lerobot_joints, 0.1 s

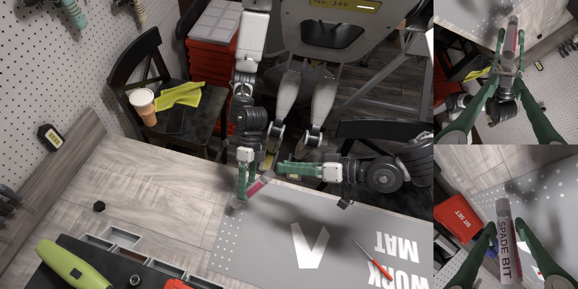R joints 52 0 -11 97 -26 -77 -38, 728 -148 109, 65 15 -75, -75 27 -60, 38. L joints 99 16 -63 61 -63 24 -7, 669 -54 233, -8 -88 -47, 69 -39 61, 30. Torso joints 442. Camera 1091 -109 896, -54 -20 -82, -32 95 -2
{"right_j1.pos": 52.3, "right_j2.pos": 0.2, "right_j3.pos": -10.8, "right_j4.pos": 97.0, "right_j5.pos": -26.3, "right_j6.pos": -77.2, "right_j7.pos": -37.8, "right_grip.pos": 31, "left_j1.pos": 99.4, "left_j2.pos": 15.6, "left_j3.pos": -62.9, "left_j4.pos": 60.9, "left_j5.pos": -63.2, "left_j6.pos": 24.2, "left_j7.pos": -6.7, "left_grip.pos": 24, "t1.pos": 441.7}

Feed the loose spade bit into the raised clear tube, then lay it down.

{"right_j1.pos": 53.4, "right_j2.pos": 1.0, "right_j3.pos": -7.1, "right_j4.pos": 96.7, "right_j5.pos": -31.1, "right_j6.pos": -82.9, "right_j7.pos": -41.6, "right_grip.pos": 26, "left_j1.pos": 99.1, "left_j2.pos": 17.0, "left_j3.pos": -61.9, "left_j4.pos": 63.3, "left_j5.pos": -63.8, "left_j6.pos": 23.7, "left_j7.pos": -5.6, "left_grip.pos": 24, "t1.pos": 441.7}
